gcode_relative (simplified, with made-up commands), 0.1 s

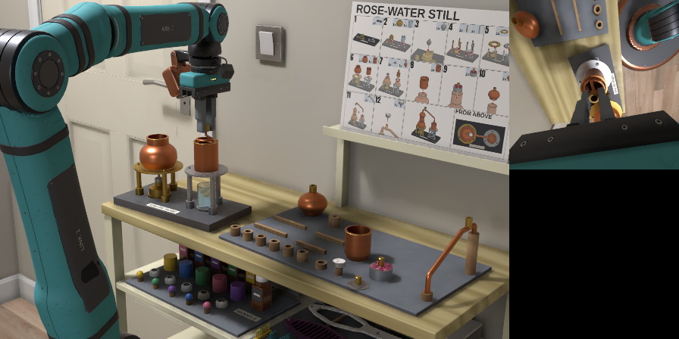R 425 180 214, -1 0 -100, -98 -20 1, 16. Camera -443 -1133 598, 58 76 -29, 80 -61 0

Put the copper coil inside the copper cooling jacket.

G91 G1 X0.0 Y0.0 Z-3.0 A0.0 B0.0 C0.0 S7.6
